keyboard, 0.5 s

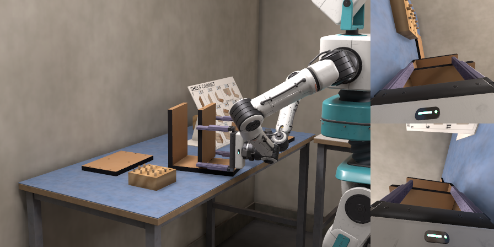R 119 498 2120, -93 -1 37, -1 100 0, 128. L 54 499 1948, -94 0 34, 0 -100 0, 128. Base. Camera 605, 0 21 98, 100 0 0

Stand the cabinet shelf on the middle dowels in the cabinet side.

R> d6 r2 w19 k1 e1 x1 L> a8 r2 s19 i1 q1 x40
